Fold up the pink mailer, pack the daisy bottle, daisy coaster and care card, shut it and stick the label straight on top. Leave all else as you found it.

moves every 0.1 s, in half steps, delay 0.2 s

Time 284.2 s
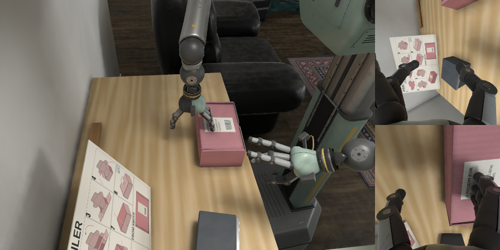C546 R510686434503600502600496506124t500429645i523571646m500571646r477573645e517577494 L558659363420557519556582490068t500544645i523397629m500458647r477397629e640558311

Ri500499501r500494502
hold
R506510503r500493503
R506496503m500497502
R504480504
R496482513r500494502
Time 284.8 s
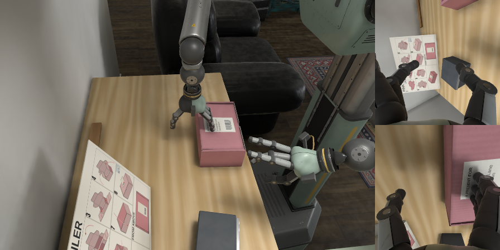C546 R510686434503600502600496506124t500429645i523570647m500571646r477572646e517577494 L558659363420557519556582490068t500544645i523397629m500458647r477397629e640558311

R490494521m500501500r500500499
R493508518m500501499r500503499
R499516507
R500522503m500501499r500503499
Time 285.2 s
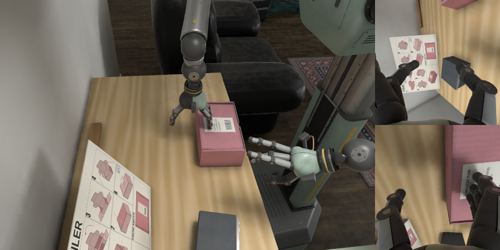C546 R509684436501600502600499505122t500429645i523570647m500568648r477566648e516575497 L558659362420557519556582490068t500544645i523397629m500458647r477397629e640558311

R503524503r500502500
R506524503
R507518504i500499500
R510498504r500498501
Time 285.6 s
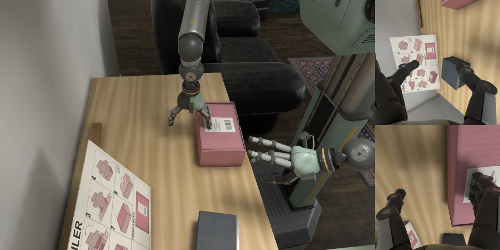C546 R508686437502600501600498505125t500429645i523571647m500571646r477571646e516576498 L558658363420557519556582490068t500544645i523397629m500458647r477397629e640558311

R517480503m500498501
R538480501i500499500r500498500e497484500
R557492503r500499500
R545510506
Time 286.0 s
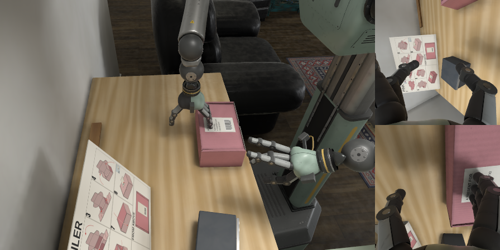C546 R509685437502600502600498505124t500429645i523570646m500570646r477571647e516576498 L557659362420557519556582490068t500544645i523397629m500458647r477397629e640558311

R518520504i500501500
R506524503
R503524503
R503524503
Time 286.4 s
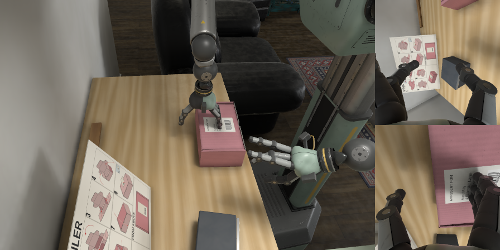C546 R518686437500600502600500505124t500428645i523569647m500570647r477570646e516576498 L558658363420557519556582490068t500544645i523397629m500458647r477397629e640558311

hold
Ri500498501
Rr500497502
R507514504501500510500m500497501r500496502
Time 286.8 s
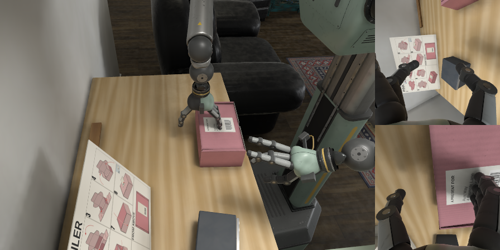C546 R517687437504600502600496505126t500429645i523572646m500572646r477572646e516577498 L558659363420557519556582490068t500544645i523397629m500458647r477397629e639558311

R508496503i500497501
R514478503m500496501r500496502
R538478504m500498501r500497501
R559490506i500501500m500501500r500500499
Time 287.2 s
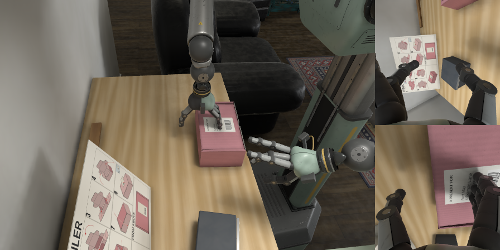C546 R518686437503600502600497505123t500428645i523570647m500570647r477569647e516577499 L558659363420557519556582490068t500544645i523397629m500458647r477397629e640558311

R548508506r500501499
R520520503r500502499
R504526501
R500526503r500501500
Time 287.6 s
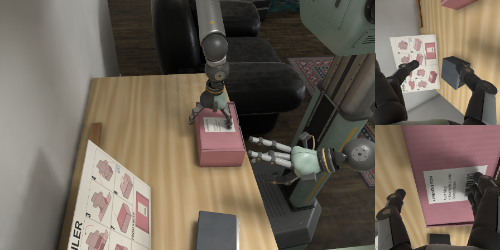C546 R527685438500600502600500505123t500429645i523570647m500570647r477568647e516577499 L558658363420557519556582490068t500544645i523397629m500458647r477397629e640558311

R503524506i500499500
R506522506m500498501
Ri500497501m500497501 L501498501
Rr500497502
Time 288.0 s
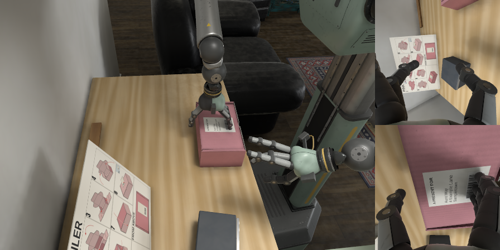C546 R526687438503600501600497505126t500429645i523572646m500572646r477572645e517579499 L558659363420557519556582490068t500544645i523397629m500458647r477397629e640558311

Ri500496501m500496501
Rr500496502
Ri500496501
Rm500496502
Ri500496501r500495502
Rm500496502
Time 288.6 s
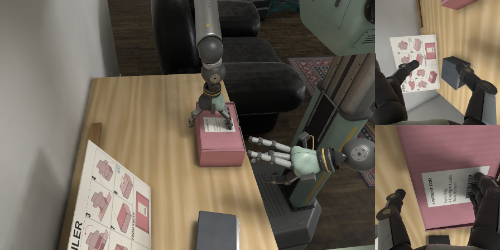C546 R527688438505600501600495505125t500428645i523571646m500571646r477572646e517579499 L558659363420557519556582490068t500544645i523397629m500458647r477397629e639558311

hold
Ri500496502m500496502r500495502
Rr500494502
Rm500495502
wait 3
Rr500494502
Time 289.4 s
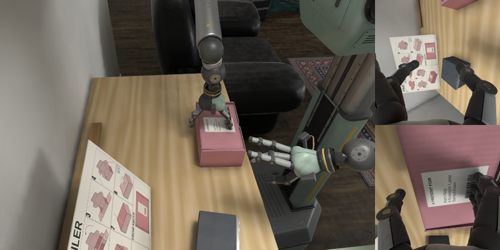C546 R527687438505600502600495506124t500428645i523570647m500570647r477571646e517579499 L558659363420557519556582490068t500544645i523397629m500458647r477397629e640558311

Rr500494503
hold
R503516506494500511500
R503512508486500511500r500493502
R503510508486502511500
hold
R501500504r500498501e499492499
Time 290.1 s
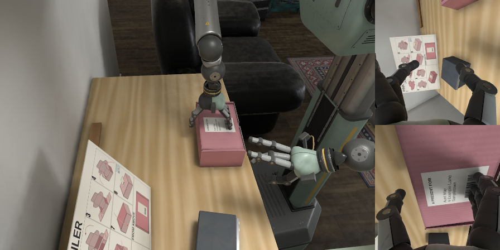C546 R527687438505600497600496506123t500429645i523571646m500570647r477569648e516579504 L558659362420557519556582490068t500544645i523397629m500458647r477397629e639558311

R499480504r500499500
R475476503i500496501r500501500
R446486500499498504500i500501500m500502499r500504499
R449502500i500502499m500503499r500505498
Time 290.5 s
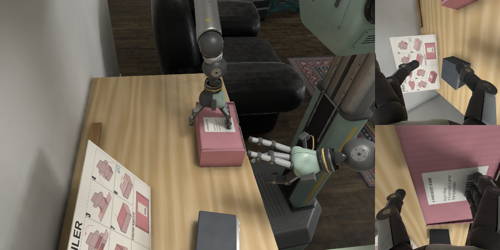C546 R527685438502600494600498505120t500429645i523568647m500567648r477565649e516577505 L558659362420557519556582490068t500544645i523397629m500458647r477397629e640558311

R476514501i500503499
R494520503m500502499
R501520501
R504518501
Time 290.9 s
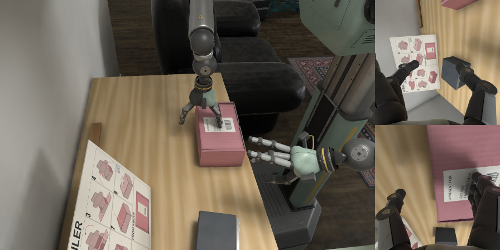C546 R518685438501600494600500506122t500429645i523569647m500569647r477569647e515576506 L558658363420557519556582490068t500544645i523397629m500458647r477397629e639558311

R506516503
R506502503
R503482503
R476476501i500498501
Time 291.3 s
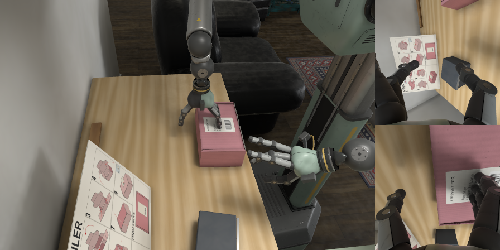C546 R517686438503600494600498506124t500429645i523572646m500570646r477570646e516577505 L558658363420557519556582490068t500544645i523397629m500458647r477397629e640558311

R448484499
R452502500i500500501
R477516500i500501500
R496520501
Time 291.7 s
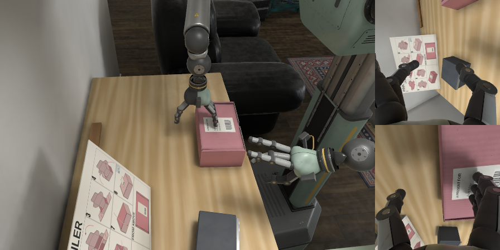C546 R511683438501600494600500506124t500429645i523570647m500570646r477570646e515575506 L558658363420557519556582490068t500544645i523397629m500458647r477397629e639558311

R500518503
R504516504i500498500
Ri500496501
R506514503
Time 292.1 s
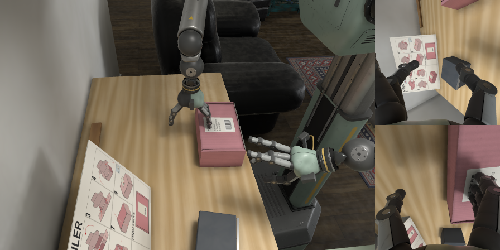C546 R508686437502600494600499506124t500429645i523573646m500570646r477570646e516576504 L558658363420557519556582490068t500544645i523397629m500458647r477397629e640558311

Ri500496502
Ri500495502m500499501
R506496503
R506474503i500494503
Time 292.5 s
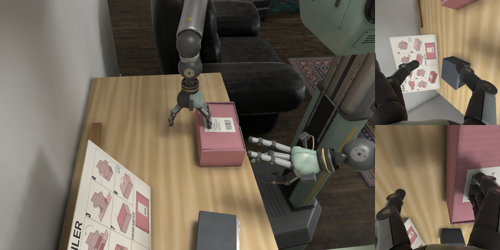C546 R508686437503600494600497506124t500428645i523573645m500571646r477570646e516577504 L558659363420557519556582490068t500544645i523397629m500458647r477397629e640558311

R503446514e493462527
R503426531i500500501e492448540
R507426549i500502499e494448557
R509436565
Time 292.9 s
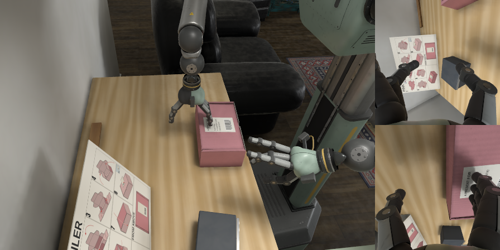C546 R508681438501600494600499506124t500428645i523568648m500570647r477570646e515573507 L558659362420557519556582490068t500544645i523397629m500458647r477397629e640558311

R509448576
R509460585499500499500
R510466592497500500500
R510470595497500500500
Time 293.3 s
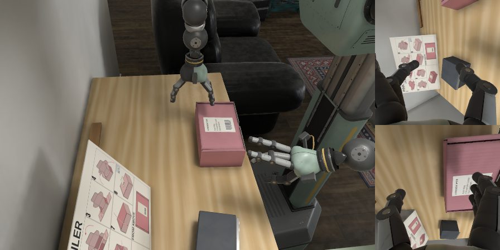C546 R510666451500600493600500506123t500429645i523569647m500570647r477570646e515563522 L558658363420557519556582490068t500544645i523397629m500458647r477397629e639558311

R510474598499500499500e531476593
R510476598499500499500
R510476595497500500500
R510476598
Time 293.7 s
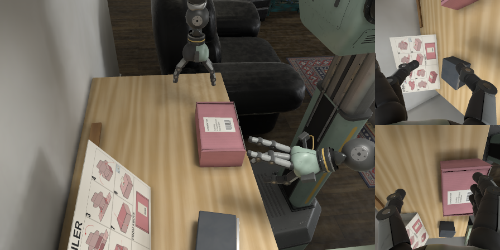C546 R512660472500600491600500506123t500429645i523570647m500570647r477570646e520558544 L558658363420557519556582490068t500544645i523397629m500458647r477397629e640558311

R509474596499500499500
R510476595497500500500
R509484565
R506492528
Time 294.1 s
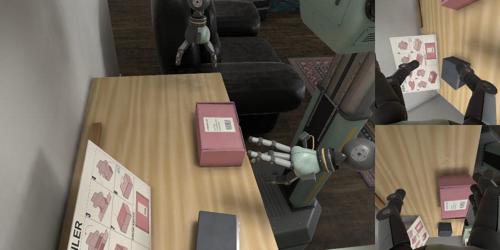C546 R513654493500599489600500506123t500429645i523570647m500570647r477570646e532555565 L558659363420557519556582490068t500544645i523397629m500458647r477397629e640558311

R501498504501500499500
hold
hold
hold
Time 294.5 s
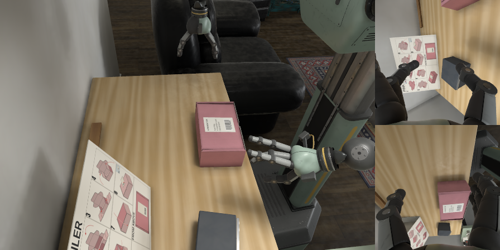C546 R515652502500599488600500506123t500429645i523570647m500570647r477570646e539555573 L558658363420557518556582489068t500544645i523397629m500458647r477397629e640558311

hold
hold
hold
hold
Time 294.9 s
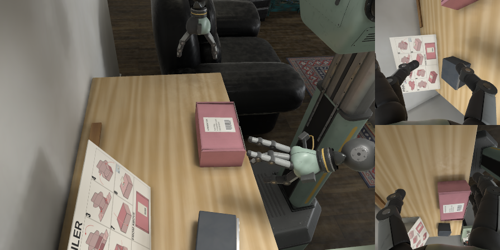C546 R514652501501599489600500506123t500429645i523570647m500570647r477570646e539555573 L558658363420557519556582490068t500544645i523397629m500458647r477397629e640558311

hold
hold
hold
hold
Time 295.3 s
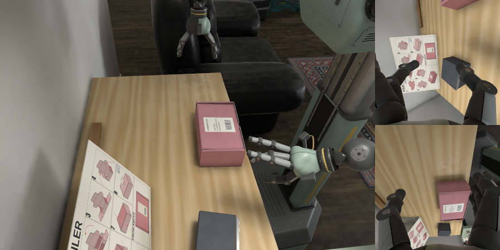C546 R514652501501599489600500506123t500429645i523570647m500570647r477570646e539555573 L558659363420557519556582490068t500544645i523397629m500458647r477397629e640558311

hold
hold
hold
hold
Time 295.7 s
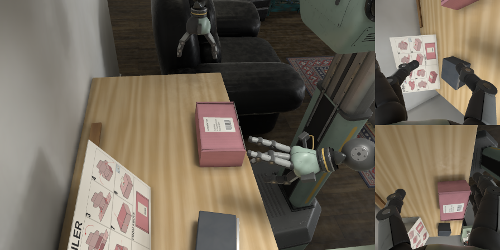C546 R514652501501599489600500506123t500429645i523570647m500570647r477570646e539555573 L558658363420557518556582490068t500544645i523397629m500458647r477397629e640558311

done
